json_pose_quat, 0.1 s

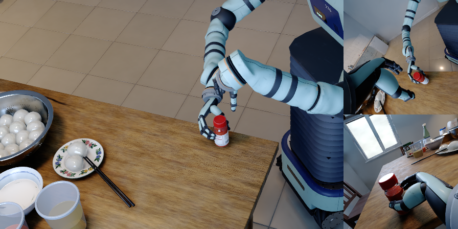R 602 167 50, -16 92 -34, 99 17 -1, 36, tips 13 13 105, 18 62 105, 3 63 105. L 598 241 245, 3 0 -100, 0 100 0, 61, tips 13 -3 105, 18 -76 106, 3 -76 105. Camera 965 1173 1188, -16 -70 -70, -93 35 -14
{"right": {"position": [0.602, 0.167, 0.050], "rotation": [0.440, -0.529, -0.626, -0.366], "gripper": 0.036, "thumb": [0.013, 0.013, 0.105], "index": [0.018, 0.062, 0.105], "middle": [0.003, 0.063, 0.105]}, "left": {"position": [0.598, 0.241, 0.245], "rotation": [0.013, -0.001, 1.000, -0.002], "gripper": 0.061, "thumb": [0.013, -0.003, 0.105], "index": [0.018, -0.076, 0.106], "middle": [0.003, -0.076, 0.105]}}

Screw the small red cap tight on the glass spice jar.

{"right": {"position": [0.602, 0.167, 0.049], "rotation": [0.440, -0.529, -0.627, -0.365], "thumb": [0.013, 0.012, 0.105], "index": [0.017, 0.062, 0.105], "middle": [0.003, 0.064, 0.105]}, "left": {"middle": [0.004, -0.077, 0.105]}}
